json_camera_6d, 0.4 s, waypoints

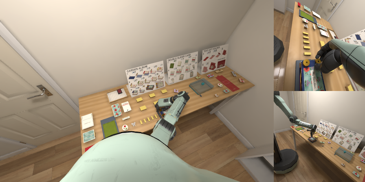R 222 176 966, -2 61 79, -97 -19 13, 18, tips 19 36 149, 31 74 150, 9 74 149, -13 48 79. Base. Head -10 52. Camera 928, 0 -62 -79
{"arm": {"position": [0.222, 0.176, 0.966], "rotation": [-0.227, 0.767, -0.600, -0.974, -0.189, 0.125], "gripper": 0.018, "thumb": [0.019, 0.036, 0.149], "index": [0.031, 0.074, 0.150], "middle": [0.009, 0.074, 0.149], "ring": [-0.013, 0.048, 0.079]}, "base": [0.000, 0.000, 0.000], "head": [-0.176, 0.906]}

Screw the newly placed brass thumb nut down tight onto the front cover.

{"arm": {"position": [0.222, 0.176, 0.965], "rotation": [-0.364, 0.733, -0.574, -0.931, -0.298, 0.210], "gripper": 0.002, "thumb": [0.020, 0.043, 0.147], "index": [0.030, 0.069, 0.149], "middle": [0.008, 0.072, 0.149], "ring": [-0.013, 0.049, 0.073]}, "base": [0.000, 0.000, 0.000], "head": [-0.174, 0.906]}
